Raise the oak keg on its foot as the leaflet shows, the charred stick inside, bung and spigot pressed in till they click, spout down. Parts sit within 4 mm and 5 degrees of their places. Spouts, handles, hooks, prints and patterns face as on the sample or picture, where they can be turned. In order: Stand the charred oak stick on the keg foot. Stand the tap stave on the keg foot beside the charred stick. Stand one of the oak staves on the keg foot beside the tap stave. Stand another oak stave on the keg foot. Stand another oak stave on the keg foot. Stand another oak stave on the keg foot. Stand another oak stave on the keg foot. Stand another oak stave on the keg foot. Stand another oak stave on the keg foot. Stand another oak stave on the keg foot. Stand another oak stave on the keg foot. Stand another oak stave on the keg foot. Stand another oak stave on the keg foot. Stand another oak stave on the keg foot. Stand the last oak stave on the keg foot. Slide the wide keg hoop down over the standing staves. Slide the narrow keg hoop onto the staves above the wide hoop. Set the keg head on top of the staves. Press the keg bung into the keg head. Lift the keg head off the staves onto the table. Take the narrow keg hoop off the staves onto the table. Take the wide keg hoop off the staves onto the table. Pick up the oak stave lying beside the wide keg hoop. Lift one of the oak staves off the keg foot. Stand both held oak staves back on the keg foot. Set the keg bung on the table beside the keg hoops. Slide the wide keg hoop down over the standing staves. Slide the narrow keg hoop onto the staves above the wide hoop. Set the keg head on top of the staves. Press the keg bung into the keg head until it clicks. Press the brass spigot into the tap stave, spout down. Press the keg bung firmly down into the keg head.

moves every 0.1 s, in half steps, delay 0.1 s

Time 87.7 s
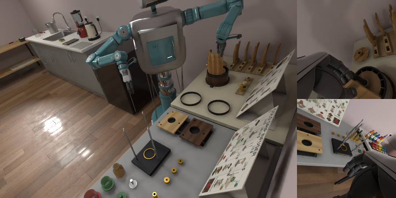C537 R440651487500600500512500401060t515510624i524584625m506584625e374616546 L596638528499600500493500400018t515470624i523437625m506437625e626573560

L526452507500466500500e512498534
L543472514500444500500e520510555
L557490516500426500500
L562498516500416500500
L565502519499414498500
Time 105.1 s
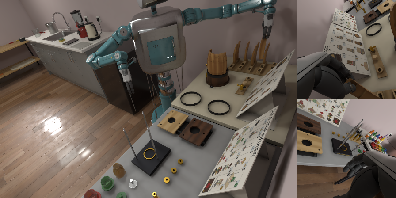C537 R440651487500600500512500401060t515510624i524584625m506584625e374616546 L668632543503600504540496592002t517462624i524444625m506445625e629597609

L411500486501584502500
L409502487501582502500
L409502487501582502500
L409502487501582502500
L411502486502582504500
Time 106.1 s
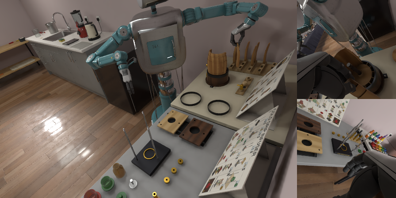C537 R440651487500600500512500401060t515510624i524584625m506584625e374616546 L621632536504600499594495468002t517462624i524444625m506445625e632587594

L440500492500554500500
L453500494498542501500
L469500495499528503500
L483500497501518502500
L493500499
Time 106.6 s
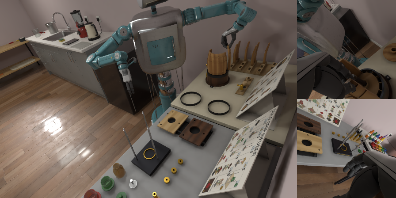C537 R440651487500600500512500401060t515510624i524584625m506584625e374616546 L610632535503600497577496437002t517462624i524444625m506445625e632583586

L497500499500502500500
hold
hold
L497502499501502502500
L494504496504504503500
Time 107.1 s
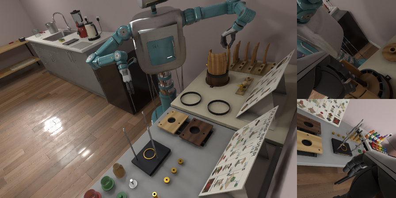C537 R440651487500600500512500401060t515510624i524584625m506584625e374616546 L609632535503600498576496435002t517462624i524444625m506445625e632583586

L492508493505508502500t505451465
L489512492506510504500
L490516494504508504500
L493516495503504501500
L496512497
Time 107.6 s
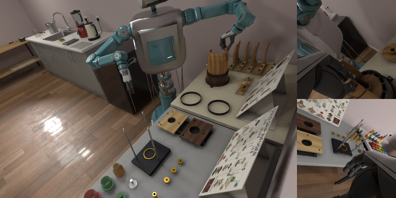C537 R440651487500600500512500401060t515510624i524584625m506584625e374616546 L607635533500600502572501431002t516462624i524444625m506445625e632582581

L500508500499500498500
L500506500496500497500
L498504501496500496500
L498506501
L500510500
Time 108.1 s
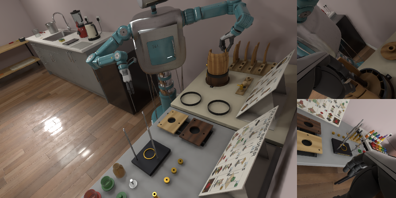C537 R440651487500600500512500401060t515510624i524584625m506584625e374616546 L607637533503600500572498431002t516462624i524445625m506445625e632582581

L502516499501500502500
L502518499502500504500
L502516499
L502512499503500501500
L502508499
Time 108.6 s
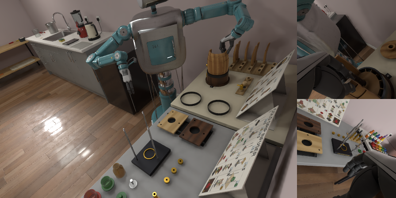C537 R440651487500600500512500401060t515510624i524584625m506584625e374616546 L607641533501600501572500431002t516462624i524445625m506445625e632583580

L500504500501500502500
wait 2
L500500500
hold
Lt505452466
hold
Lt503457474i494525486m498523486
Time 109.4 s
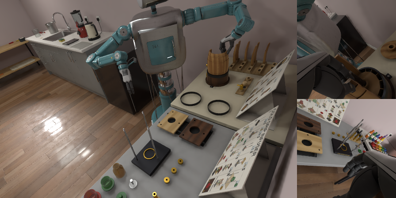C537 R440651487500600500512500401060t515510624i524584625m506584625e374616546 L607641533500600502572501431002t516462623i524445625m506445625e632583580

Lt500480492i498511495m499510495
Lt500501500i500499500m499500500
Lm500499500
Lt500501500i499498500m501498500
Lt500501500i499498500
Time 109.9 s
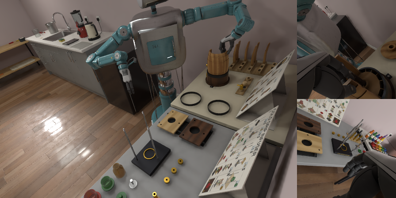C537 R440651487500600500512500401060t515510624i524584625m506584625e374616546 L607641533500600502572501431008t516465624i524442626m506443626e632583580

L500502500t500504499i500496499m500496499
Lt500506500i500494500m500493500
Li500495500m500494500
Lt499502500m500497500
Lt499500500
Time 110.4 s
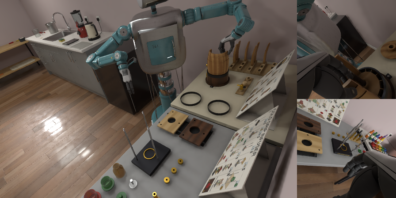C537 R440651487500600500512500401060t515510624i524584625m506584625e374616546 L607641533500600502572501431019t515470624i523436625m506436625e632583580

hold
L500498500i500501500
L500490500
L503480501
L505464502500494500500
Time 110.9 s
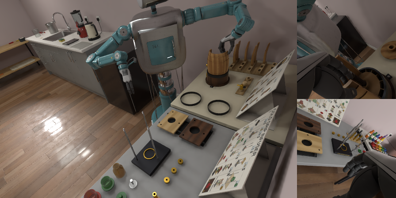C537 R440651487500600500512500401060t515510624i524584625m506584625e374616546 L607639533500600502572501431019t515470624i523437625m506437625e632583580

L513448505500486500500
L532454511500466500500
L552474519499444498500
L568490524499430498500
L576498527500422500500
